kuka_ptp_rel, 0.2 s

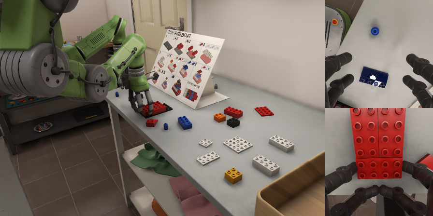R joints -27 -28 77 52 136 125 -92, 419 -22 28, 1 0 -100, -24 -97 -1, 57, tips 18 -35 146, 18 38 146, -18 6 140, -18 -6 140. L joints -2 -11 63 59 122 145 -38, 499 183 76, 0 0 -100, 95 31 0, 78, tips 19 47 146, 18 -47 147, -18 -47 146, -18 47 147. Torso joints 704. Base. Camera -127 -745 469, 61 66 -44, 71 -70 -7

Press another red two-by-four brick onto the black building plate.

R: PTP_REL {A1 -0.01, A2 0.19, A3 -0.92, A4 0.10, A5 0.59, A6 -0.97, A7 0.59}
R: GRIP(42.4)
L: PTP_REL {A1 0.00, A2 0.08, A3 -0.02, A4 -0.07, A5 -0.01, A6 0.01, A7 -0.01}
L: GRIP(77.6)
